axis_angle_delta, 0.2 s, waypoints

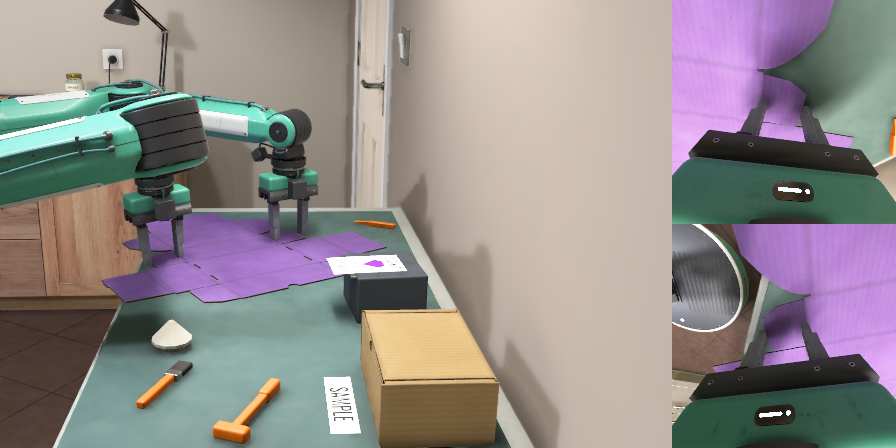R 480 54 26, 6 2 -100, 95 30 6, 51. L 737 133 27, 0 1 -100, 96 29 0, 51. Base. Camera 359 -1394 518, 29 91 -29, 96 -29 2

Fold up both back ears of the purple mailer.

right position: 0.5 0.1 -0.3; rotation: 0.35 -0.94 -0.03 2.1; gripper: 5.0
left position: -0.7 -0.3 0.6; rotation: 0.33 -0.94 -0.06 3.3; gripper: 5.0
base: 0.0 0.0 0.0
